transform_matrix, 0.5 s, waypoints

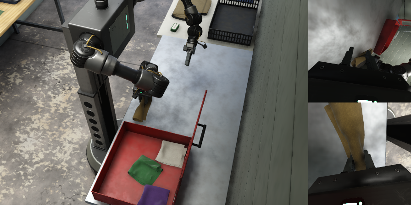R 242 -19 25, 0 0 -100, -100 -8 0, 26. L 423 283 132, 3 -77 -64, 2 -64 77, 37. Base. Camera 798 -1168 1545, -25 59 -77, 93 36 -3
right matrix: 0.080 -0.997 0.001 0.242 -0.997 -0.080 -0.001 -0.019 0.002 -0.001 -1.000 0.025; gripper: 0.026
left matrix: 0.999 0.021 0.030 0.423 0.037 -0.643 -0.765 0.283 0.003 0.766 -0.643 0.132; gripper: 0.037
base: 0.000 0.000 0.000

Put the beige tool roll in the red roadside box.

right matrix: 0.081 -0.997 0.000 0.249 -0.997 -0.081 -0.001 -0.022 0.001 0.000 -1.000 0.050; gripper: 0.015
left matrix: 0.999 0.021 0.031 0.423 0.037 -0.643 -0.765 0.282 0.004 0.765 -0.643 0.133
